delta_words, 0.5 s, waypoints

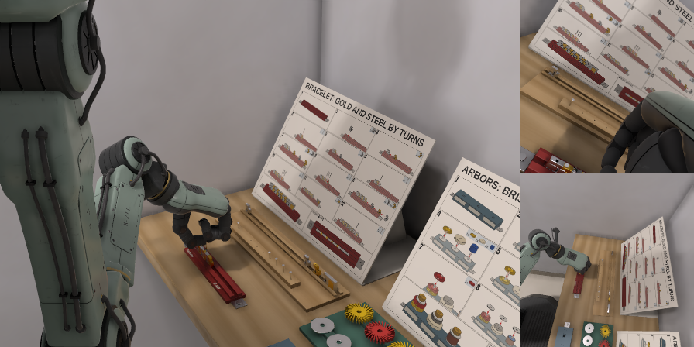R -113 702 1090, 7 100 5, 92 -9 38, 0, tips 22 47 129, 25 63 131, 8 53 83, -13 50 73. Camera 756, -1 45 89, 100 2 0

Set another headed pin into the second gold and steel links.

R down 5 tipaway 0t500503498i500498498m500500500r500500500
